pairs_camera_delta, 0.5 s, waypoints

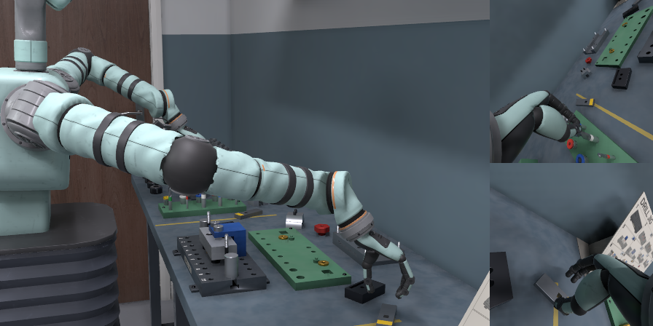R 255 229 1075, 1 98 20, 94 6 -33, 38, tips 13 14 104, 20 65 105, 5 64 105. L -141 4 1708, 1 98 20, -100 1 -1, 0, tips 12 -34 104, 15 -43 105, 6 -37 57. Base. Camera 500, -1 -98 -20

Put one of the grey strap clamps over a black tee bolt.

R: position x=+5 y=+43 z=+8 rotation rx=-0.3 ry=+0.3 rz=-0.3 grip=-1 thumb thumb_x=+0 thumb_y=+0 thumb_z=+0 index index_x=+0 index_y=+0 index_z=+0 | L: position x=+0 y=+0 z=+0 thumb thumb_x=+0 thumb_y=-3 thumb_z=+0 index index_x=+0 index_y=+3 index_z=-1 middle middle_x=+0 middle_y=+0 middle_z=+0 | base forward=+0 left=+0 turn_left=+0.0
